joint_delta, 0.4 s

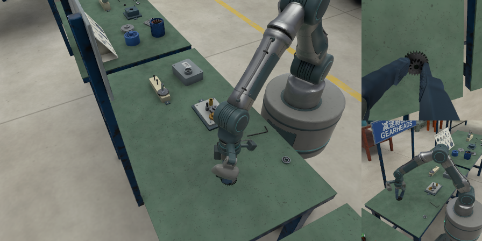R joints -2 29 101 9 43 45, 608 43 924, 12 11 -99, 75 64 16, 26. Torso joints 119. Base. Camera 1029 326 1717, -46 -53 -72, -71 70 -6

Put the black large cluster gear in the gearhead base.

R594437607521479333491 B500500500
